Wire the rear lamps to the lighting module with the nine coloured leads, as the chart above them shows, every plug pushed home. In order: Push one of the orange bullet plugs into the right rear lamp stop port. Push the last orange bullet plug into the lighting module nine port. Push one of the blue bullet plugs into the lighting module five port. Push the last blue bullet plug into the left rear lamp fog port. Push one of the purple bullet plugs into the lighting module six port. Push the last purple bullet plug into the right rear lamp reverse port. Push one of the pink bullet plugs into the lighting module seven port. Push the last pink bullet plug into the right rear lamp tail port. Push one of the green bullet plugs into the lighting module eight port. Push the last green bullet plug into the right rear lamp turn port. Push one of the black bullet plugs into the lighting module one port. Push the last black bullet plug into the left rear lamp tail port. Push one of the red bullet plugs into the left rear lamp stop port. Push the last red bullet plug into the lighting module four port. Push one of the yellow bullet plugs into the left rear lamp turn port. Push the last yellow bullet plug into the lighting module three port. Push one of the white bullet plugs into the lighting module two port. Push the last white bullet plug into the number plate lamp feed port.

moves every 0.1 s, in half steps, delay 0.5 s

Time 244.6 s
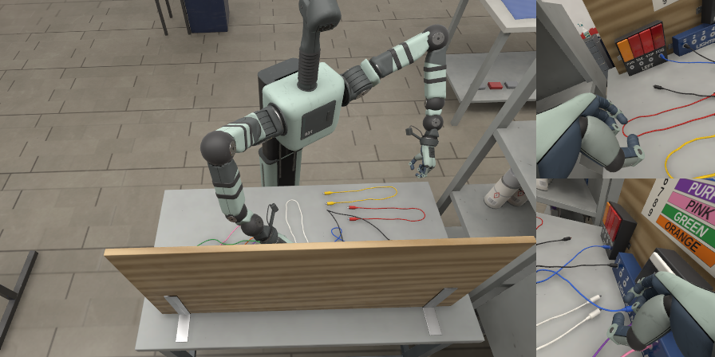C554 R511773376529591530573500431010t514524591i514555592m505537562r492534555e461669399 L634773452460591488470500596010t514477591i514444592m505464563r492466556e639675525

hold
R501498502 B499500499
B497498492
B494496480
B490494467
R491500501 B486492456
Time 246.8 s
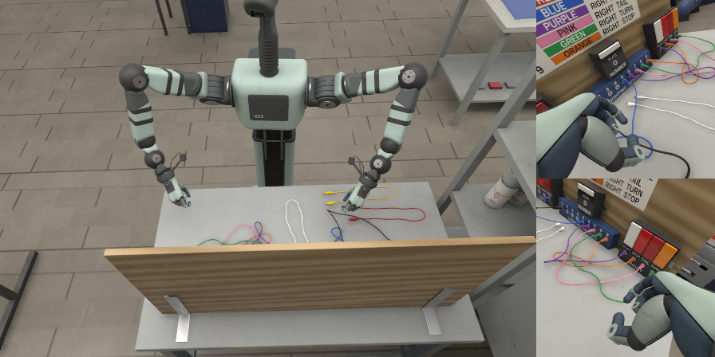C554 R412773431542591506515500401010t514523591i514555592m505537562r492534555e388669481 L556773416461591515536500593010t514477591i514444592m505464563r492466556e605675470

hold
hold
hold
R501498504
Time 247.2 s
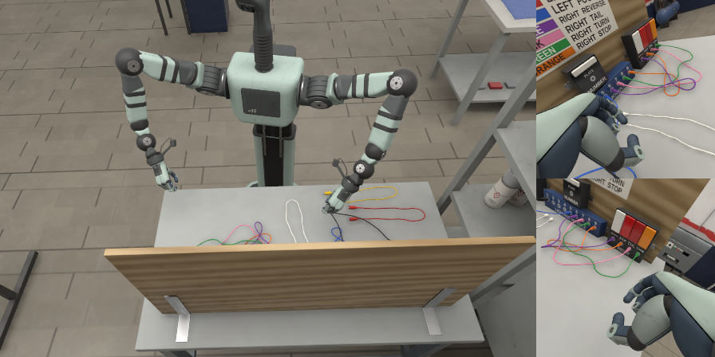C554 R402773444542591502505500400010t514523591i514555592m505537562r492534555e382669494 L543773416462591519544500590010t514477591i514444592m505464563r492466556e598675465

hold
hold
hold
hold
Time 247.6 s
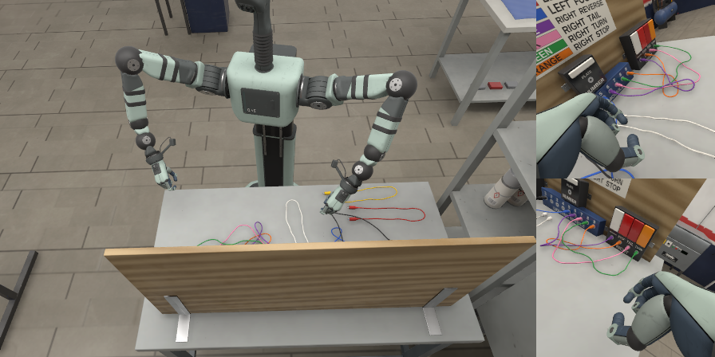C554 R402773444542591502505500400010t514524591i514555592m505537562r492534555e382669497 L543773415462591519545500589010t514477591i514444592m505464563r492466556e597675464

L530510494500492500500
L560520488500480500500e499504496
L576524486501458502500e494498492
L574524487502438503500e491496491
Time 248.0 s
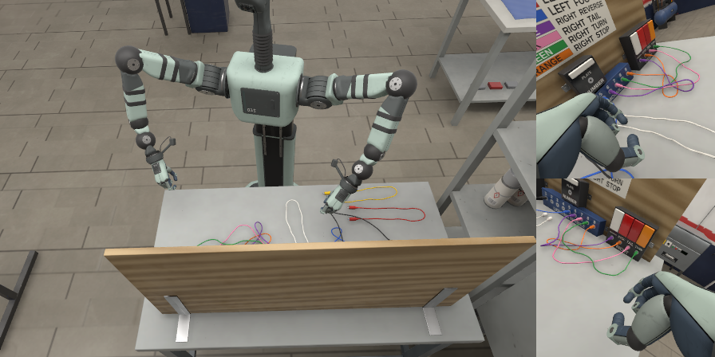C554 R402773445542591502505500400010t514524591i514555592m505537562r492534555e382669497 L543773416462591519545500589010t514477591i514444592m505464563r492466556e597675465

L565520489501428504500e494500492
L559520490500424503500e489502484
L555518491500424503500e494506485
L553520492500424503500
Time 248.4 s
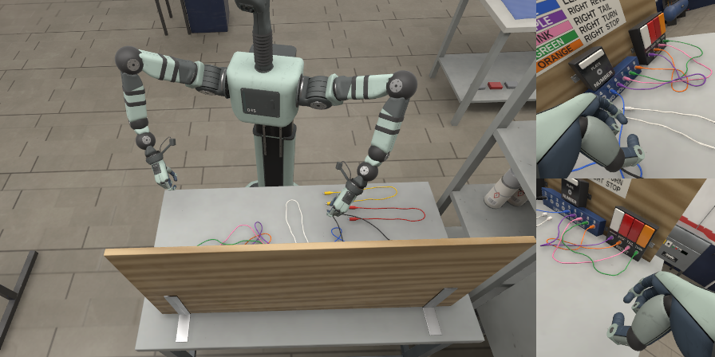C554 R402773445542591502505500400010t514524591i514555592m505537562r492534555e382669497 L553777413460590513531500595010t514477591i514444592m505464563r492466556e597675464

L553518492500426503500
L551518493500426503500
L549516493500426503500
L544518493501426502500e476510463
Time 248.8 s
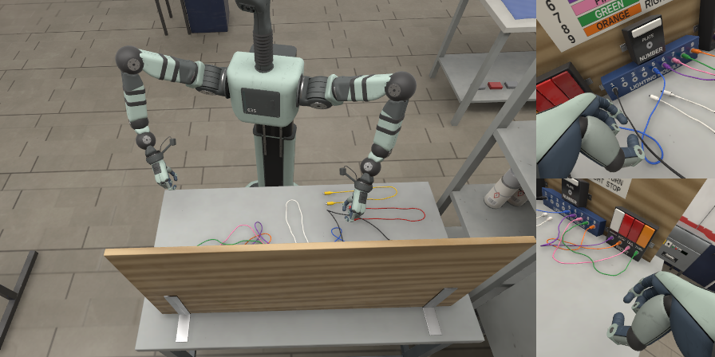C554 R402773445542591502505500400010t514524591i514555592m505537562r492534555e382669497 L565781410456589490478500598010t514477591i514444592m505464563r492466556e595676462

L543516492500430500500
L543514492497432500500
L545514491497432500500
L549514490498426501500
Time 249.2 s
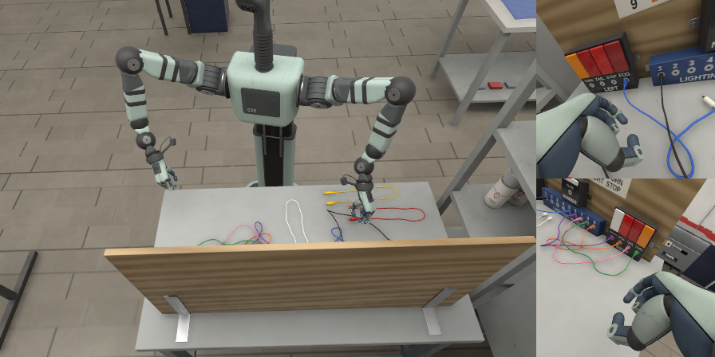C554 R402773445542591502505500400010t514523591i514555592m505537562r492534555e382669497 L576785407465588469432499573010t514477591i514444592m505464563r492466556e595678459

L552516488500422500500
L552520488499422498500
L552524488499422498500
L554530487499422498500
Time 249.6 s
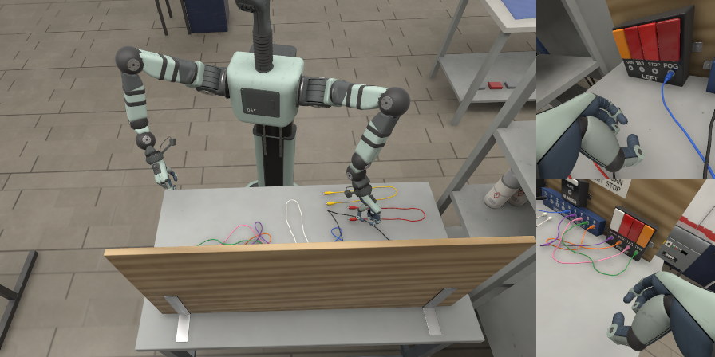C554 R402773445542591502505500400010t514524591i514555592m505537562r492534555e382669497 L584788405481588456408500538010t514477591i514444592m505464563r492466556e590681452

L548536486499428498500
L541542486499438498500
L531546488499458498500
L520550493500480500500
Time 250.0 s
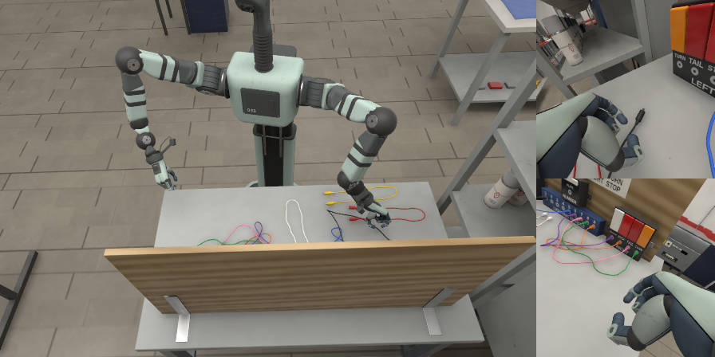C554 R402773445542591502505500400010t514524591i514555592m505537562r492534555e382669497 L597792401510587451402500479010t514477591i514444592m505464563r492466556e578692437

L509538496
L504516499
hold
hold
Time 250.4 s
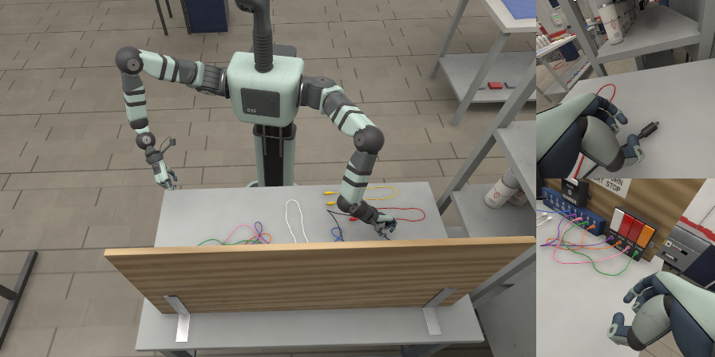C554 R402773445542591502505500400010t514524591i514555592m505537562r492534555e382669497 L606801398531586459420500440010t514477591i514444592m505464563r492466556e571705431

hold
L503500500
L506504498499498498500
L508504497499496498500
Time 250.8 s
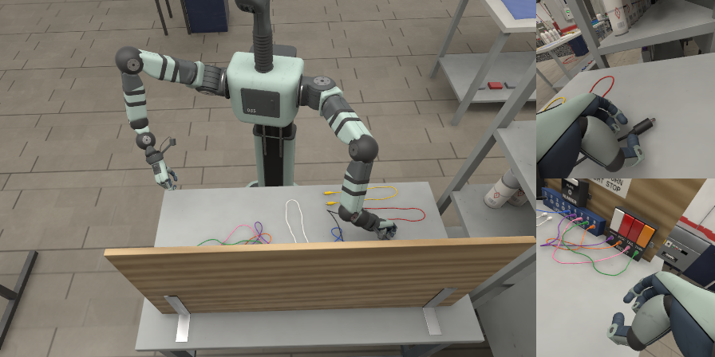C554 R402773445542591502505500400010t514524591i514555592m505537562r492534555e382669497 L607806397532586460421500438010t514477591i514444592m505464563r492466556e569710430

L508504494498496501500
L508504494498496501500
L509504496500496500500
L509504496500496500500
L509504496
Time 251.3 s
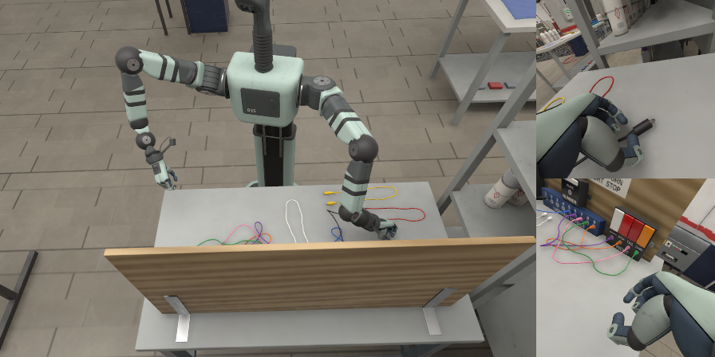C554 R402773445542591502505500400010t514524591i514555592m505537562r492534555e382669497 L608806397533586460422501438010t514477591i514444592m505464563r492466556e569711430

L506506498
L503508500500498500500
L501510502
L501510502
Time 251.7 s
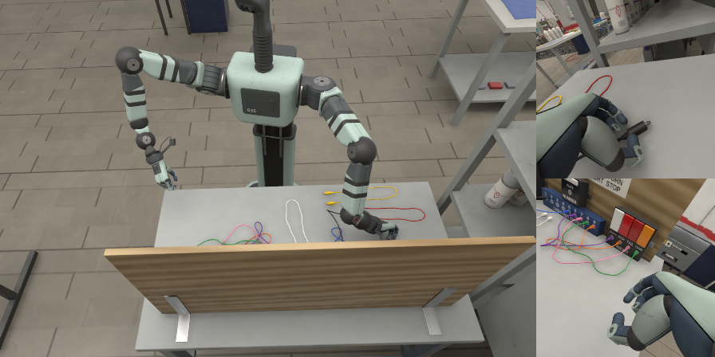C554 R402773445542591502505500400010t514524591i514555592m505537562r492534555e382669497 L609807395533586461424500435010t514477591i514444592m505464563r492466556e568713430

L501508502
L500508500
L498508501
L500498503
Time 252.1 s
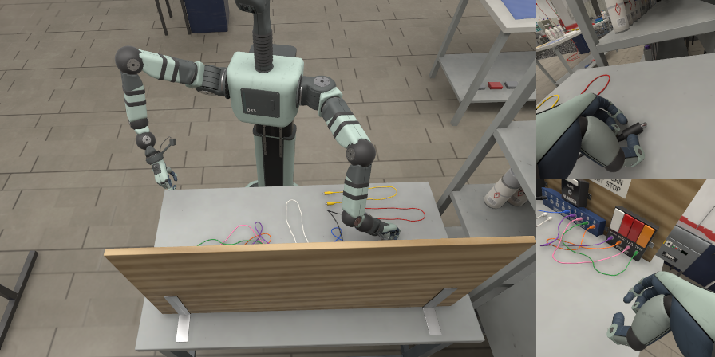C554 R402773445542591502505500400010t514524591i514555592m505537562r492534555e382669497 L610809395534586461425500434010t514477591i514444592m505464563r492466556e567715430

hold
hold
hold
hold
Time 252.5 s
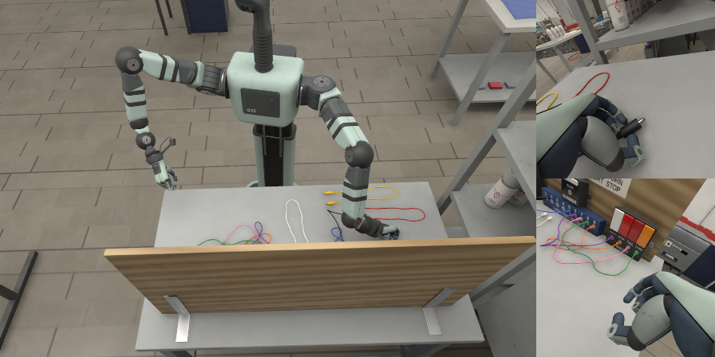C554 R402773445542591502505500400010t514524591i514555592m505537562r492534555e382669497 L611811395534585461425500434010t514477591i514444591m505464563r492466556e567717430

hold
Li500501500
Lt500496500i501504500
L498498501i501505500
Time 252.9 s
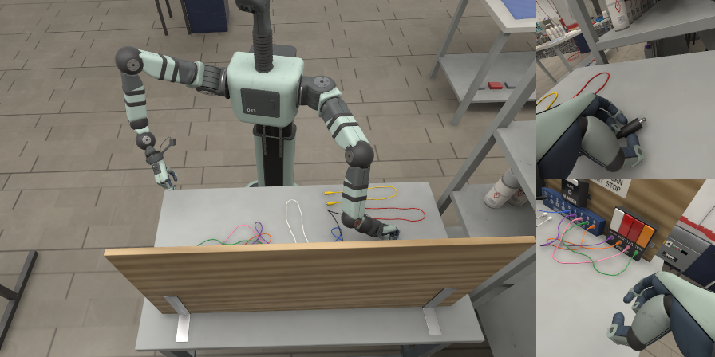C554 R402773445542591502505500400010t514524591i514555592m505537562r492534555e382669497 L611810395534586461425500434010t514477591i514445592m505464563r492466556e567716430

Lt500496500i500505500
Li500505500
L501498502t500502499i500501499
Lt500496497i501506497m500500498r500500498
Lt501491495i502510494m500500497
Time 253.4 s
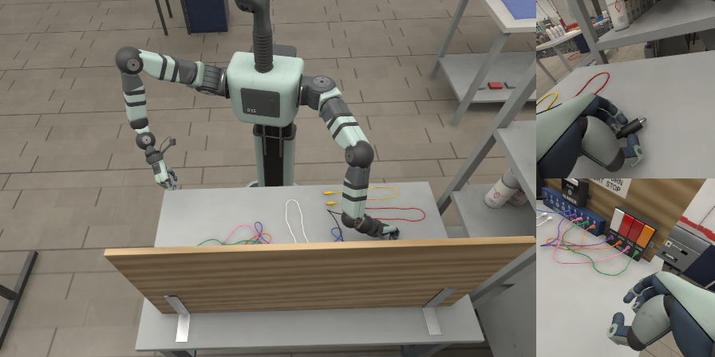C554 R402773445542591502505500400010t514524591i514555592m505537562r492534555e382669497 L611810395534586461425500434007t514475591i515447592m505464563r492466556e567716430

Lt501488495i502512494r500500497
Lm500500497
Lr500500498
Lt502488495i501511494m500500497r500500498
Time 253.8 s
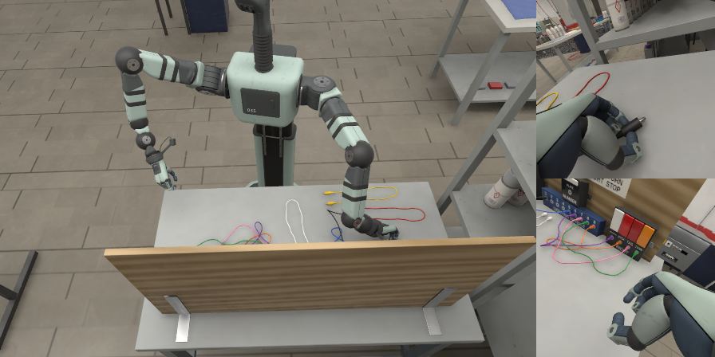C554 R402773445542591502505500400010t514524591i514555592m505537562r492534555e382669497 L610810394534586461425500434005t514474591i515450592m505464563r492466556e567716430

Lr500500498
hold
Li499512493m500500497r500500498
hold
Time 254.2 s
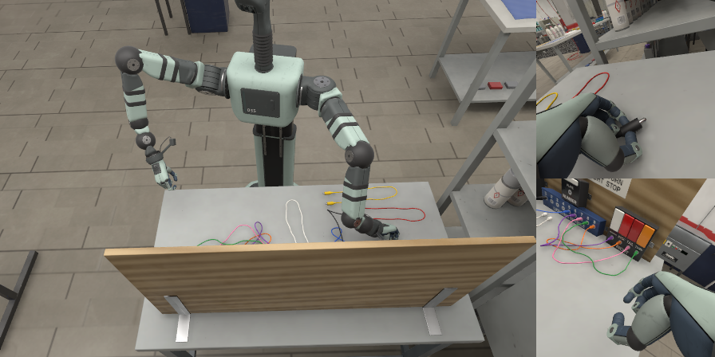C554 R402773445542591502505500400010t514524591i514555592m505537562r492534555e382669497 L610810394534586461425500434002t514473590i517452591m505464559r492466552e567716430

hold
L500478503498504501500t503485493i500514492m500499499r500499498
L501454502497510502500t504482490i501517489m500499499
L505426494492528506500t504481489i502518488m500499499
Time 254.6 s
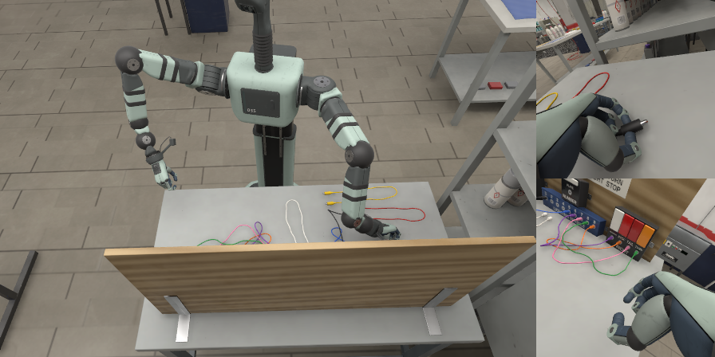C554 R402773445542591502505500400010t514523591i514555592m505537562r492534555e382669497 L610810394534586461425500434002t513472590i519452591m505464556r492466550e567716430

L509414481489546508500r500499499
L512436455488556514500
L519474430487558516500r500499499
L520512417489554515500
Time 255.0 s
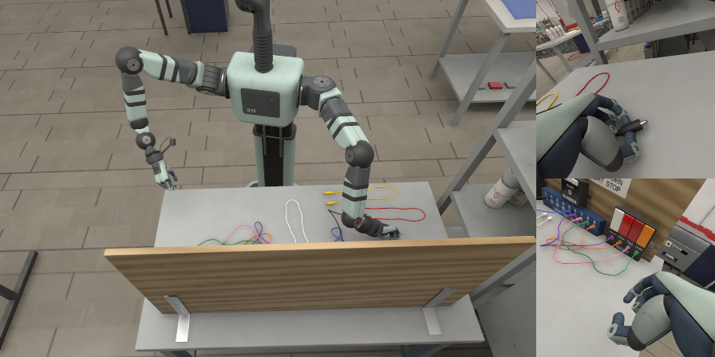C554 R402773445542591502505500400010t514524591i514555592m505537562r492534555e382669497 L610809394533586460424499435002t513472590i517452592m505463554r492466549e568714430

L517534420490548514500
L511540439494532509500
L506536459496518505500
L499522481
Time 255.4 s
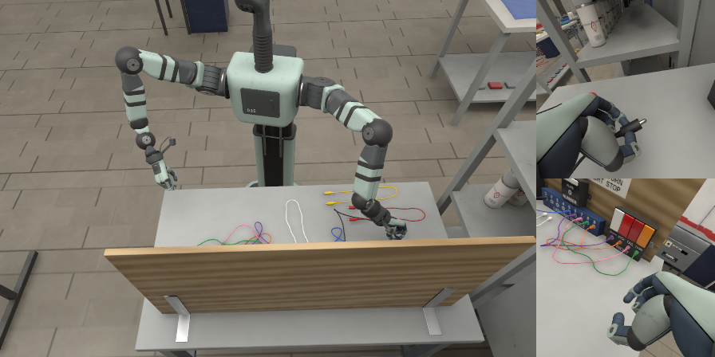C554 R402773445542591502505500400010t514524591i514555592m505537562r492534555e382669497 L612794387511584447408489463002t513472590i515452592m505462553r492464547e583696439

hold
L500498503
hold
L502498499
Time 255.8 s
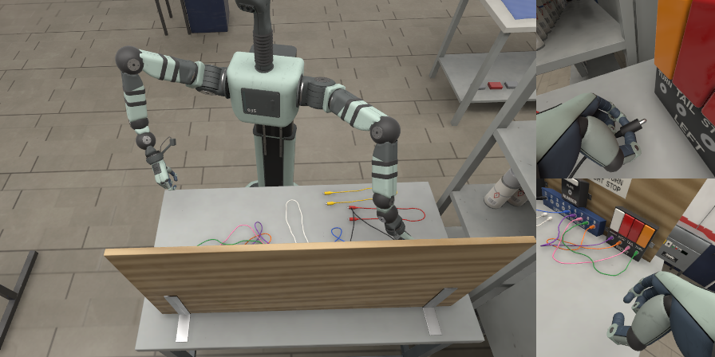C554 R402773444542591502505500400010t514524591i514555592m505537562r492534555e382669497 L614800373489581443402480490002t513472590i515452592m505462553r492464546e585701440

L502498486500498500500
L502498472502494499500
L502500464502492499500
L500498466500492500500
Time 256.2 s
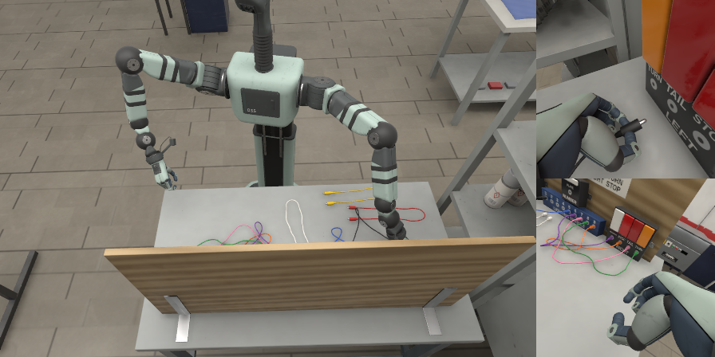C554 R402773445542591502505500400010t514524591i514555592m505537562r492534555e382669497 L614802371487581442402479493002t513472590i515452592m505462553r492464546e584704439

L500498473
L502498482
L501498487
L499496491
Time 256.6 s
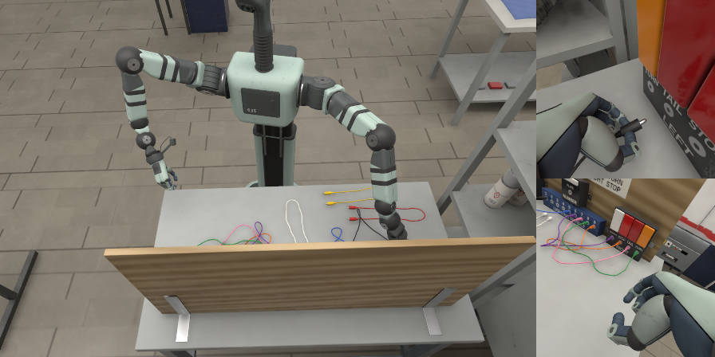C554 R402773445542591502505500400010t514524591i514555592m505537562r492534555e382669497 L614803367488581443403479491002t513472590i515452592m505462553r492464546e580708436

L499498496
hold
hold
hold
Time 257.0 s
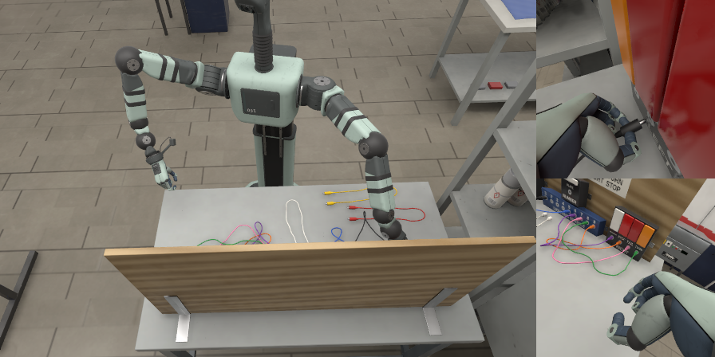C554 R402773445542591502505500400010t514524591i514555592m505537562r492534555e382669497 L615803361490581442403479488002t513472590i515452592m505462553r492464546e577712434

L498492497499498498500
L497488492496496498500
L496486488494494499500
L497486485492494499500
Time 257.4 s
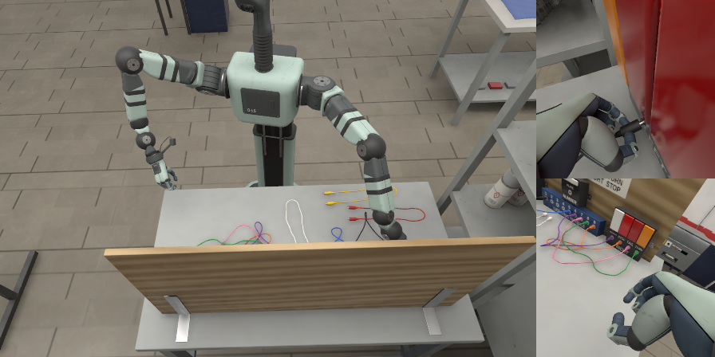C554 R402773445542591502505500400010t514523591i514555592m505537562r492534555e382669497 L614803360490581442403479488002t513472590i515452592m505462553r492464546e577713434

L497488482490496500500
L495490479490498500500
L494490477492498499500
L491490477
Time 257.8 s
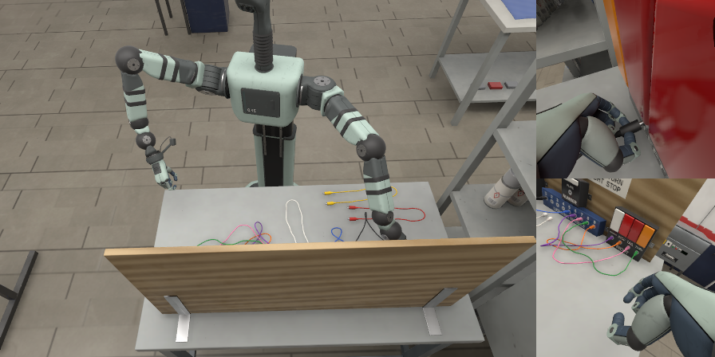C554 R402773445542591502505500400010t514524591i514555592m505537562r492534555e382669497 L614802359492580441403480486002t512472590i515452592m505462553r492464546e576713433

L491490477494500499500
hold
hold
hold
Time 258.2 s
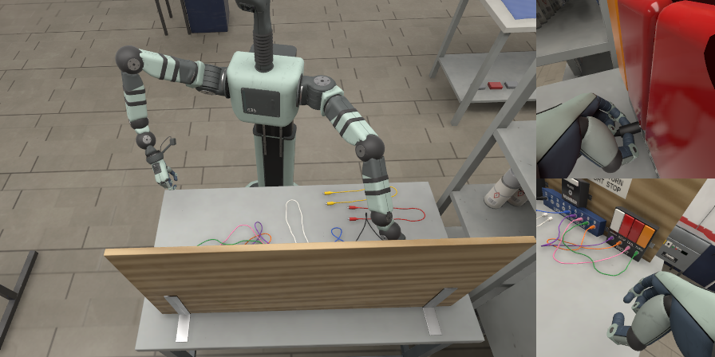C554 R402773445542591502505500400010t514524591i514555592m505537562r492534555e382669497 L615802358494578438403480484002t510471590i515452592m505462553r492464546e575714433

L494494492t507483491i504517489m500500501r500500501
L496496498t506491496i502508495m500501504r500501504
L498498501t505501500i500497499m500501507r500503506
L498494504498502501500t504505501i499493500m500499506r500502508
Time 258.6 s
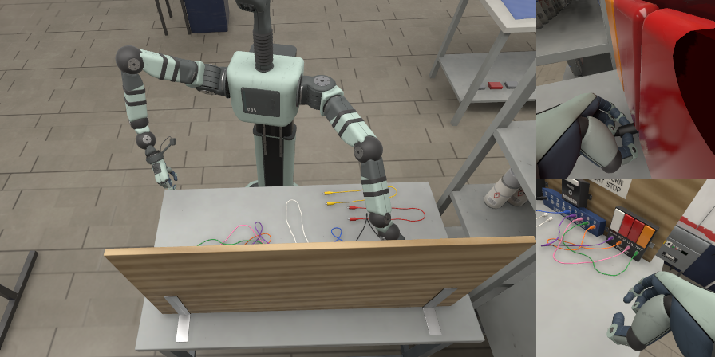C554 R402773445542591502505500400010t514524591i514555592m505537562r492534555e382669496 L615801357495577436403480483001t510471590i515452592m505462553r492464546e574715433

L497478517t503506501i498493500m500500503r500501507
L496462532500504500500i499495499m500500505r500499506
L478448549502522499500t500501500i499498499m500501503
L456444560500542497500i500501500r500499500
L434458556500560497500r500500499
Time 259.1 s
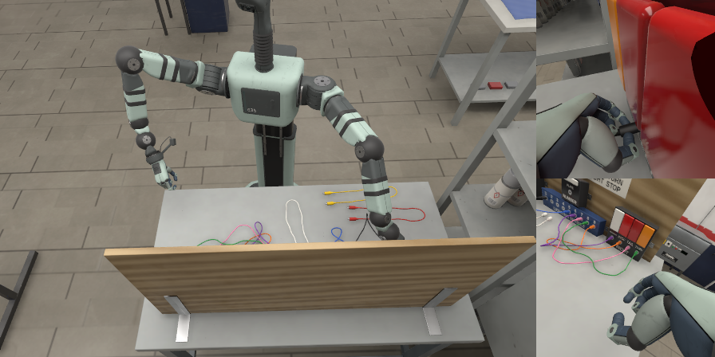C554 R402773445542591502505500400010t514524591i514555592m505537562r492534555e382669497 L614801357495577436403480484002t512472590i516450592m505463556r492466549e575714433

L422478545501570494500
L419494530501576494500r500501499
L420500522501576494500
L423504520501576494500
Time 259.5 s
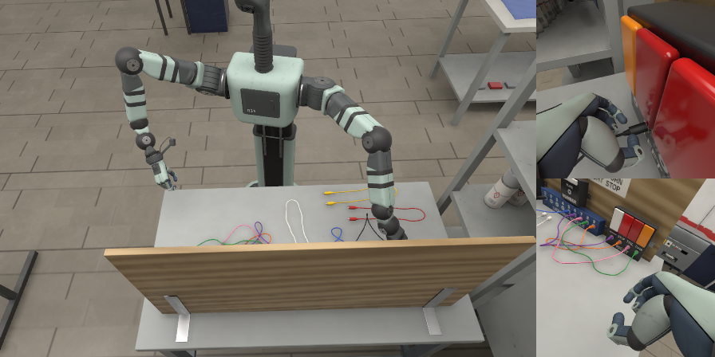C554 R402773444542591502505500400010t514524591i514555592m505537562r492534555e382669497 L612795362491577436402480490011t514477591i514443591m505463562r492466557e581703437

L427502517498576494500
L428500519498578494500
L429500518495578493500
L429502518495576493500
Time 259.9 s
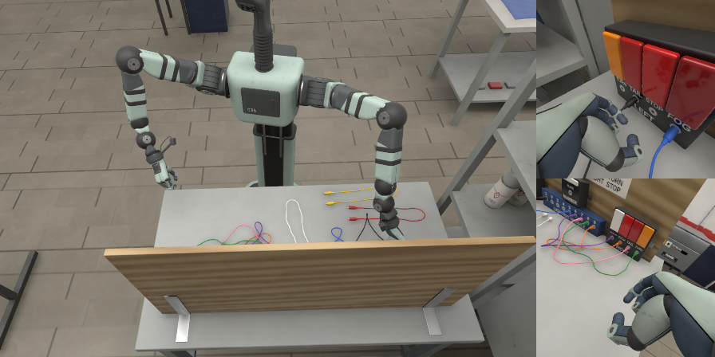C554 R402773445542591502505500400010t514524591i514555592m505537562r492534555e382669497 L595789373463578450410484541010t514476591i514445592m505464562r492466556e591690448

L429504518497576495500
L428502516495576496500
L428502516495574496500
L428502519495574496500
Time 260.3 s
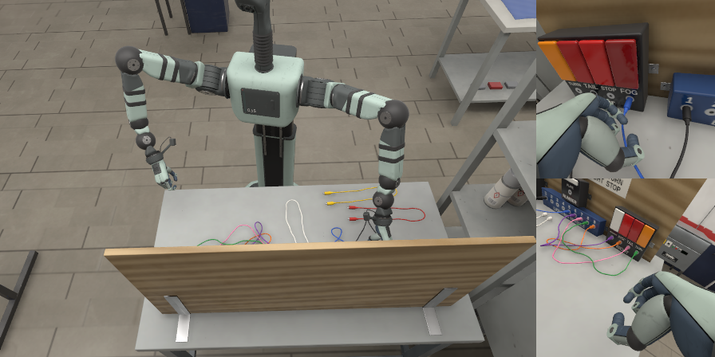C554 R402773445542591502505500400010t514524591i514555592m505537562r492534555e382669497 L579790377446581476444487582010t514476591i514445592m505464562r492467555e590690447

L425500518493576497500
L425502518493576497500
L421502519493574500500
L417502521493574500500
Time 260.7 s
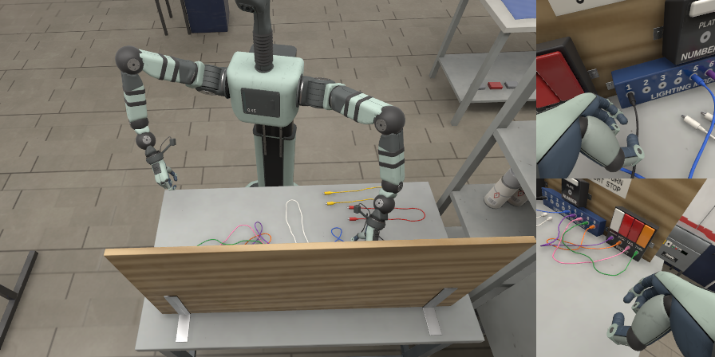C554 R402773445542591502505500400010t514524591i514555592m505537562r492534555e382669497 L564791381443582504494491599010t514476591i514445592m505464562r492467555e586695442

L416502522493574500500
L411506523494574502500
L409512527496572501500
L415526528497558502500
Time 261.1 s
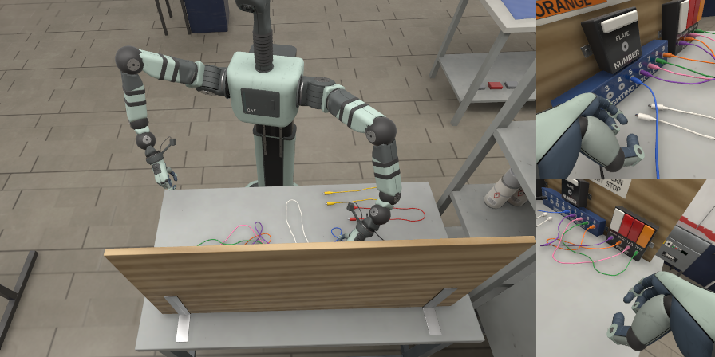C554 R402773445542591502505500400010t514524591i514555592m505537562r492534555e382669497 L551792385453584526540494591010t514476591i514445592m505464562r492467555e580699437

L426540527497542502500
L456550524498522501500
L481548515
L499530508
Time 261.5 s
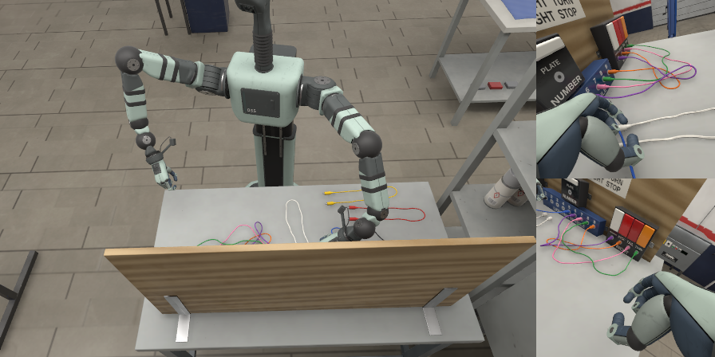C554 R402773445542591502505500400010t514523591i514555592m505537562r492534555e382669497 L531794390474585545585498552010t514476591i514445592m505464562r492467555e566710429

hold
hold
L500498503
hold
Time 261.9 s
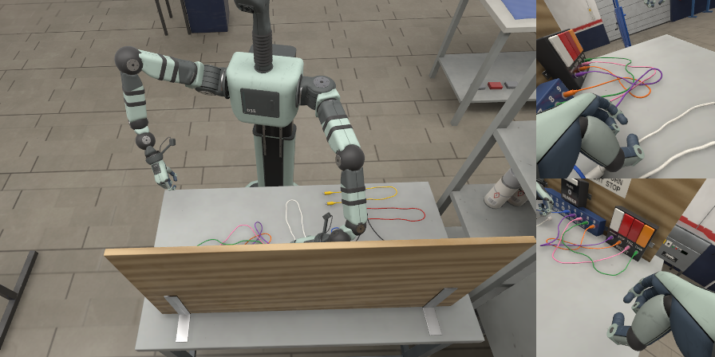C554 R402773445542591502505500400010t514524591i514555592m505537562r492534555e382669497 L519802395486586549596499528010t514476591i514445592m505464562r492467555e559721428

hold
L501498504
hold
hold
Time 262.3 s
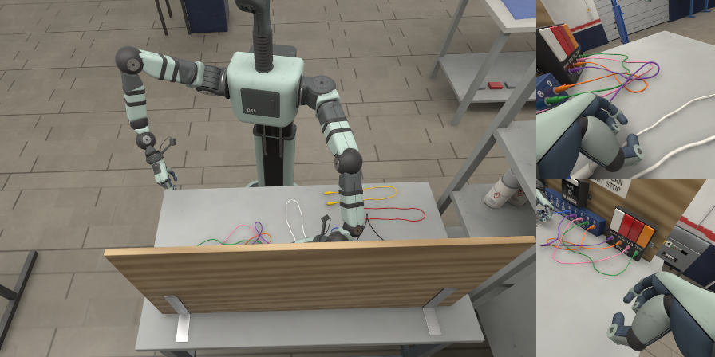C554 R402773445542591502505500400010t514524591i514555592m505537562r492534555e382669497 L519805395486586549596500528010t514476591i514445592m505464562r492467555e559722428

hold
L499500506500502500500
L497502510500504500500
L495504511500504500500
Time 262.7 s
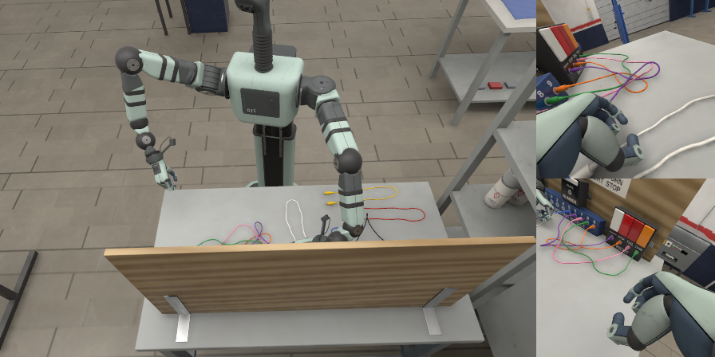C554 R402773445542591502505500400010t514524591i514555592m505537562r492534555e382669497 L519805395486586549596500529010t514476591i514445592m505464562r492467555e559722428

L496506512500504500500
L496506512500506500500
L496506512500506500500
L495506511500506500500
L496506512
L497506510498504501500
